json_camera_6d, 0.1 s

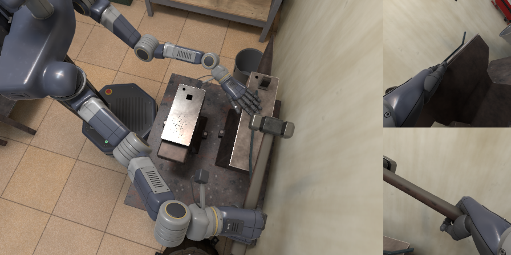R 166 200 566, 53 -1 85, 83 20 -51, 0, tips 12 47 116, 21 26 113, 6 38 72, -10 36 67, -23 38 65. L 207 -82 960, 40 65 64, -51 -43 75, 30, tips 56 -104 75, 27 -143 98, 4 -153 102, -18 -145 97, -40 -122 86. Camera 1646, 0 -32 -95
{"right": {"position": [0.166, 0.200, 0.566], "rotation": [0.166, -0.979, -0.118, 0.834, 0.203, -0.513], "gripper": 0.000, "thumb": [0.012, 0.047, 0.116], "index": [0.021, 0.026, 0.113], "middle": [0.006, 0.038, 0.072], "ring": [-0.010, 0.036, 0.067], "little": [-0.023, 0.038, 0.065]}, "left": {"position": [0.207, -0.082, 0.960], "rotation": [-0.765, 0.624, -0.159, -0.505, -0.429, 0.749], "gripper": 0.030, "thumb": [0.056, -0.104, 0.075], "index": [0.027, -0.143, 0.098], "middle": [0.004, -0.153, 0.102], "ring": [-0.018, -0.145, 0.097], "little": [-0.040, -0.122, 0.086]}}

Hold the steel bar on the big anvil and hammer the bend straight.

{"right": {"position": [0.167, 0.198, 0.563], "rotation": [0.165, -0.970, -0.177, 0.831, 0.233, -0.505], "gripper": 0.000, "thumb": [0.017, 0.058, 0.112], "index": [0.023, 0.015, 0.104], "middle": [0.006, 0.039, 0.068], "ring": [-0.010, 0.038, 0.063], "little": [-0.020, 0.039, 0.059]}, "left": {"position": [0.202, -0.072, 0.992], "rotation": [-0.771, 0.603, -0.202, -0.549, -0.471, 0.690], "gripper": 0.015, "thumb": [0.056, -0.104, 0.075], "index": [0.025, -0.144, 0.096], "middle": [0.005, -0.139, 0.115], "ring": [-0.017, -0.143, 0.100], "little": [-0.039, -0.112, 0.096]}}
